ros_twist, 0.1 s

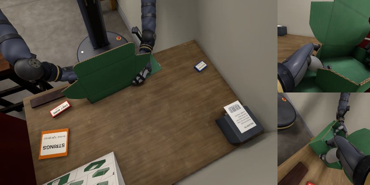R 596 -259 35, 23 5 -97, -23 97 0, 5, tips 16 34 125, 23 56 124, 6 52 124, -10 43 54, -22 42 51. L 655 -46 20, 21 -83 -52, -93 -1 -36, 55, tips 22 -16 124, 23 -88 125, 6 -83 125, -10 -40 62, -21 -40 56. Base. Camera 957 -207 631, -32 23 -92, 48 87 5

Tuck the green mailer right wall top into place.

right_twist: {linear: {x: 0.005, y: 0.000, z: 0.009}, angular: {x: -0.02, y: -0.01, z: 0.16}}
right_gripper: {position: 0.000}
right_thumb: {thumb_x: 0.000, thumb_y: 0.000, thumb_z: 0.000}
right_index: {index_x: 0.000, index_y: 0.000, index_z: 0.000}
right_middle: {middle_x: 0.000, middle_y: 0.000, middle_z: 0.000}
right_ring: {ring_x: 0.000, ring_y: 0.000, ring_z: 0.000}
right_little: {little_x: 0.000, little_y: 0.000, little_z: 0.000}
left_twist: {linear: {x: -0.025, y: 0.014, z: 0.000}, angular: {x: 0.01, y: 0.00, z: 0.19}}
left_gripper: {position: 0.057}
left_thumb: {thumb_x: 0.000, thumb_y: 0.010, thumb_z: 0.000}
left_index: {index_x: 0.000, index_y: 0.000, index_z: 0.000}
left_middle: {middle_x: 0.000, middle_y: 0.000, middle_z: 0.000}
left_ring: {ring_x: 0.000, ring_y: 0.000, ring_z: 0.000}
left_little: {little_x: 0.000, little_y: 0.000, little_z: 0.000}
cmd_vel: {linear: {x: 0.000, y: 0.000}, angular: {z: 0.00}}
